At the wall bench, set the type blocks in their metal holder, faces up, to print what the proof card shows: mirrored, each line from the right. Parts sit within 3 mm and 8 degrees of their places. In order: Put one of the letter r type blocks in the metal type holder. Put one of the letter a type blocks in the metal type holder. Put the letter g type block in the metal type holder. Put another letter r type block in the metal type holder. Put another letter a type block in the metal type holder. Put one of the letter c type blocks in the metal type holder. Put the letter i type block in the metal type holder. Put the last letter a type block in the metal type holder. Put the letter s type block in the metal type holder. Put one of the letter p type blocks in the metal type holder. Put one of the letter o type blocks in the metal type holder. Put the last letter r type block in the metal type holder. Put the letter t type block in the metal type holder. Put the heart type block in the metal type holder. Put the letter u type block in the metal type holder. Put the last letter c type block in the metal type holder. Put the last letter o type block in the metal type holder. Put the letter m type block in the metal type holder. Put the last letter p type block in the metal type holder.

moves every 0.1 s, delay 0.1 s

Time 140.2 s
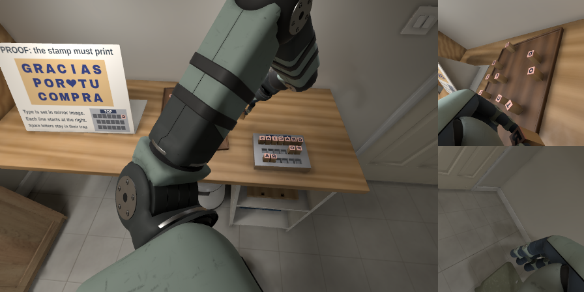C554 R618594207500600500598500521081t513490603i518589604m503590605r489590602e577539141 L520618370500600500587500450005t513473604i513449605m506462552r492464547e514522316 E558554

L532500473500531500500
L532500473500532499500
L531499473500532499500
L531499473500531500500
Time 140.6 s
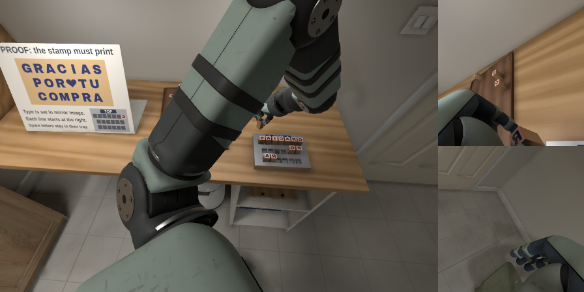C554 R618594207500600500598500521081t513490603i518589604m503590605r489590602e577539141 L536618358500600500550500414005t513473604i513449605m506462552r492464547e516516304 E558554

L531500474500530500500
L528500476500528500500
L524501480500524500500
L517505486499518499500
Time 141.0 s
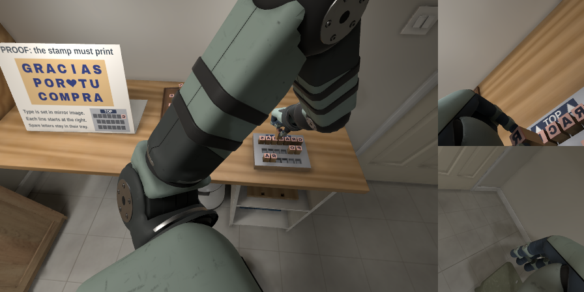C554 R618594207500600500598500521081t513490603i518589604m503590605r489590602e577539141 L549618347499600501510501401005t513473604i513449605m506462552r492464547e517514298 E558554

L511510490499512499500
L504508495
L501503499500502500500
hold
